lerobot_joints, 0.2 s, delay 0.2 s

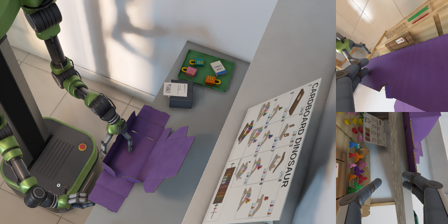R joints 32 -18 99 51 -58 -78, 497 -261 729, 90 43 5, -6 1 100, 44, tips 0 -31 145, 12 30 147, -12 30 146. L joints -26 0 117 -16 -78 -94, 516 -26 814, 29 -59 -75, 71 66 -25, 100, tips 0 59 146, 12 -57 147, -12 -58 147. Torso joints 506. Base. Camera 998 -696 2471, -18 49 -85, 91 40 4
{"right_j1.pos": 32.3, "right_j2.pos": -18.1, "right_j3.pos": 98.9, "right_j4.pos": 51.3, "right_j5.pos": -57.6, "right_j6.pos": -78.4, "right_grip.pos": 35, "right_thumb_x.pos": 0.0, "right_thumb_y.pos": -31.0, "right_thumb_z.pos": 145.4, "right_index_x.pos": 11.5, "right_index_y.pos": 30.1, "right_index_z.pos": 147.0, "right_middle_x.pos": -11.5, "right_middle_y.pos": 30.0, "right_middle_z.pos": 146.2, "left_j1.pos": -26.5, "left_j2.pos": 0.5, "left_j3.pos": 117.2, "left_j4.pos": -16.3, "left_j5.pos": -78.4, "left_j6.pos": -94.1, "left_grip.pos": 79, "left_thumb_x.pos": 0.0, "left_thumb_y.pos": 59.5, "left_thumb_z.pos": 145.7, "left_index_x.pos": 11.5, "left_index_y.pos": -57.4, "left_index_z.pos": 146.7, "left_middle_x.pos": -11.5, "left_middle_y.pos": -58.0, "left_middle_z.pos": 146.5, "t1.pos": 506.1, "forward.pos": 0.0, "left.pos": 0.0, "turn_left.pos": 0.0}

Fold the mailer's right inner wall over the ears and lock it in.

{"right_j1.pos": 30.6, "right_j2.pos": -18.3, "right_j3.pos": 98.9, "right_j4.pos": 50.9, "right_j5.pos": -55.2, "right_j6.pos": -75.6, "right_grip.pos": 34, "right_thumb_x.pos": 0.0, "right_thumb_y.pos": -31.0, "right_thumb_z.pos": 145.6, "right_index_x.pos": 11.5, "right_index_y.pos": 29.3, "right_index_z.pos": 146.6, "right_middle_x.pos": -11.5, "right_middle_y.pos": 30.1, "right_middle_z.pos": 146.7, "left_j1.pos": -25.3, "left_j2.pos": 0.9, "left_j3.pos": 115.2, "left_j4.pos": -13.4, "left_j5.pos": -79.0, "left_j6.pos": -94.1, "left_grip.pos": 82, "left_thumb_x.pos": 0.0, "left_thumb_y.pos": 63.2, "left_thumb_z.pos": 145.4, "left_index_x.pos": 11.5, "left_index_y.pos": -57.6, "left_index_z.pos": 146.6, "left_middle_x.pos": -11.5, "left_middle_y.pos": -57.1, "left_middle_z.pos": 146.6, "t1.pos": 505.2, "forward.pos": 0.0, "left.pos": 0.0, "turn_left.pos": 0.0}
